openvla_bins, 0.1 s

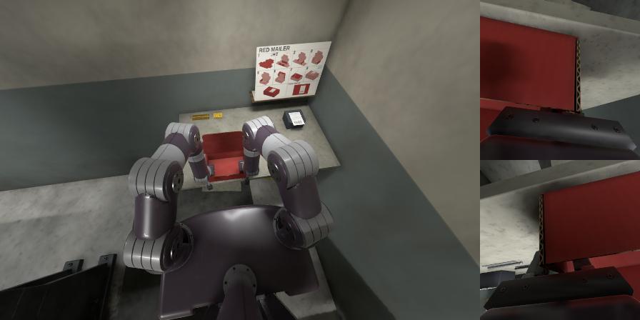R 33 15 960, -8 -12 99, -99 11 -7, 40. L -191 44 948, -8 -12 99, -99 11 -7, 13. Base. Camera 865, 0 -51 -86

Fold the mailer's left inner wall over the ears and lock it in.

129 127 119 128 128 128 109 128 128 127 128 128 128 10 128 128 128
